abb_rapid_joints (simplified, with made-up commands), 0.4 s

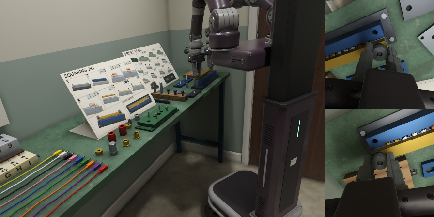R joints -1 53 25 60 0 43 163, 559 -177 913, 0 0 -100, -31 95 0, 25. L joints -21 37 33 85 1 25 -164, 438 44 913, -1 -1 -100, 6 100 -1, 25. Torso joints 797. Base. Camera -694 923 1263, 82 -44 -37, -50 -86 -8
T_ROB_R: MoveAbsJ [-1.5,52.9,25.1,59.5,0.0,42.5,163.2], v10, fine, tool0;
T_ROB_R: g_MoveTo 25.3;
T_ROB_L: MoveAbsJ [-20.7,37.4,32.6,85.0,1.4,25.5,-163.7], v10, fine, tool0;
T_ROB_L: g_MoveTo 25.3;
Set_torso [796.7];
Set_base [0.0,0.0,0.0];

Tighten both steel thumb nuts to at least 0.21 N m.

T_ROB_R: MoveAbsJ [-1.5,52.9,25.1,59.6,0.1,42.5,162.7], v10, fine, tool0;
T_ROB_R: g_MoveTo 36.3;
T_ROB_L: MoveAbsJ [-20.7,37.3,32.6,85.1,1.4,25.5,-163.7], v10, fine, tool0;
T_ROB_L: g_MoveTo 36.3;
